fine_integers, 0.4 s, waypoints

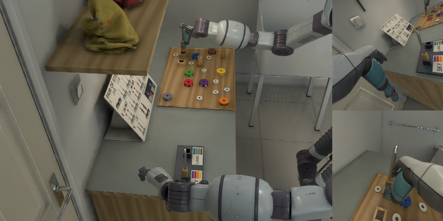R 776 -590 89, 42 -5 -90, -2 -100 5, 6, tips 24 39 133, 26 76 135, 9 56 78. L 766 486 149, 18 -18 -97, -67 70 -25, 119, tips 22 14 152, 30 -130 154, 6 -130 154. Base. Camera 598 1230 1225, 12 -73 -67, -99 -13 -4
77554,-58997,8885,30166,-67,6729,636,2398,3914,13259,2641,7614,13517,874,5565,7832,76565,48577,14893,-11204,28087,-3636,11900,2155,1361,15192,2989,-12964,15358,579,-13017,15447,0,0,0

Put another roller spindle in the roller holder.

75742,-43270,10797,30518,5080,6877,0,2524,5040,12768,2858,6385,12906,874,5566,7819,76588,48591,14934,-11202,28080,-3637,11900,2155,1361,15192,2991,-12959,15360,581,-13010,15448,-10,-21,0
